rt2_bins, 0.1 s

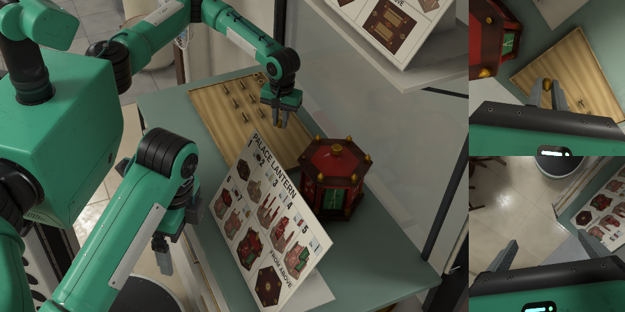R 456 -207 1308, 0 0 -100, 0 100 0, 110. L 477 457 1039, 0 0 -100, -99 12 0, 17. Base. Camera 733 -708 2064, -23 68 -70, 95 31 -2

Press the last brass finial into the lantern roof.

0 128 128 128 128 128 128 0 142 115 130 128 128 128 255 128 128 128
